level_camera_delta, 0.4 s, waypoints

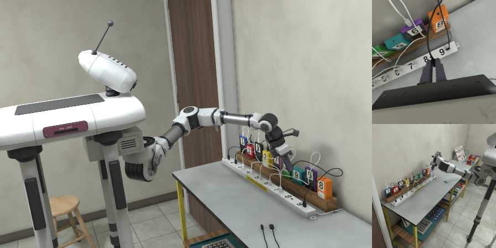R 382 630 1509, 38 92 5, 15 -1 -99, 9. Base. Camera 822, -2 26 97, 100 10 0

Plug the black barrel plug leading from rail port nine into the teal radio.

R541495590513484446491
